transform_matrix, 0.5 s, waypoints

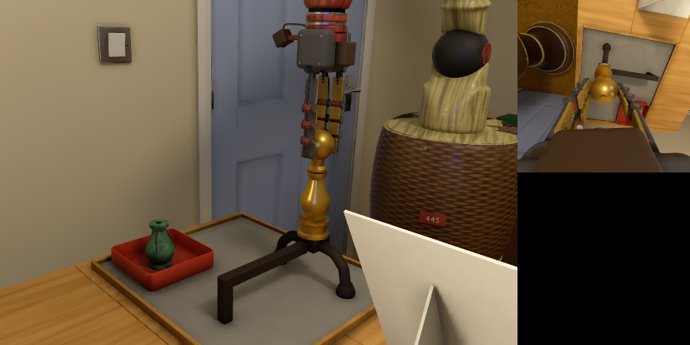R 580 -170 258, 0 0 -100, 99 -14 0, 49. Camera 1298 69 428, -86 -42 -29, -44 90 3
matrix: 0.142 0.990 0.001 0.580 0.990 -0.142 -0.003 -0.170 -0.003 0.001 -1.000 0.258; gripper: 0.049

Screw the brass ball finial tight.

matrix: 0.925 0.379 0.007 0.581 0.379 -0.925 -0.002 -0.169 0.005 0.005 -1.000 0.257; gripper: 0.038
